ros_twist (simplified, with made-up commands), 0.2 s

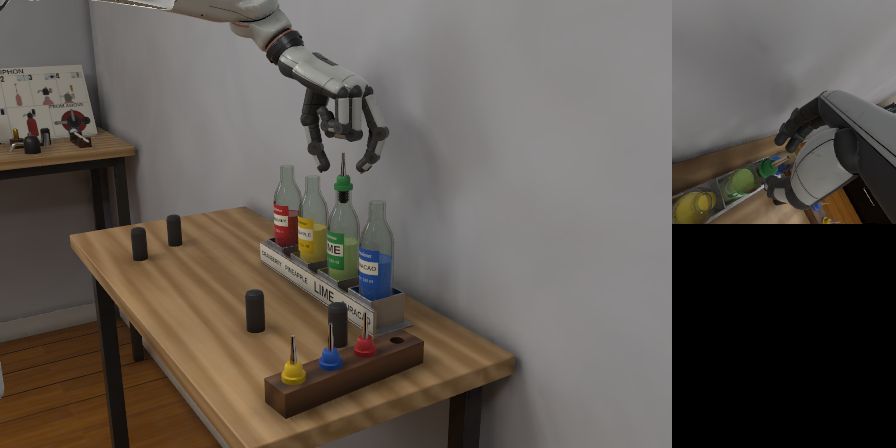R 739 -141 254, 0 -11 -99, 61 -79 8, 50, tips 22 31 177, 34 102 178, 9 102 178, -14 57 93, -30 56 85. Base. Camera 91 -1099 507, 53 80 -30, 83 -55 -1

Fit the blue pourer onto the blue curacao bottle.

twist: {linear: {x: -0.038, y: -0.051, z: 0.118}, angular: {x: 0.04, y: 0.00, z: -0.13}}
gripper: {position: 0.050}
thumb: {thumb_x: 0.000, thumb_y: 0.000, thumb_z: 0.000}
index: {index_x: 0.000, index_y: 0.000, index_z: 0.000}
middle: {middle_x: 0.000, middle_y: 0.000, middle_z: 0.000}
ring: {ring_x: 0.000, ring_y: 0.000, ring_z: 0.000}
little: {little_x: 0.000, little_y: 0.000, little_z: 0.000}
cmd_vel: {linear: {x: 0.000, y: 0.000}, angular: {z: 0.00}}
